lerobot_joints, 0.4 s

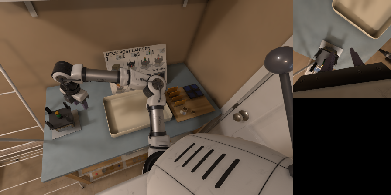R joints 22 113 -77 95 -66 100 -57, 664 246 183, 1 0 -100, -71 -71 0, 48. Torso joints 564. Base. Camera 206 117 789, 54 -27 -80, -34 -93 9
{"j1.pos": 22.1, "j2.pos": 112.7, "j3.pos": -77.0, "j4.pos": 95.4, "j5.pos": -66.3, "j6.pos": 99.9, "j7.pos": -56.9, "grip.pos": 43, "t1.pos": 563.7, "forward.pos": 0.0, "left.pos": 0.0, "turn_left.pos": 0.0}

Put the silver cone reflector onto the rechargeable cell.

{"j1.pos": 40.1, "j2.pos": 109.6, "j3.pos": -71.2, "j4.pos": 109.1, "j5.pos": -65.2, "j6.pos": 100.5, "j7.pos": -60.4, "grip.pos": 43, "t1.pos": 563.7, "forward.pos": -0.2, "left.pos": -0.2, "turn_left.pos": 0.0}
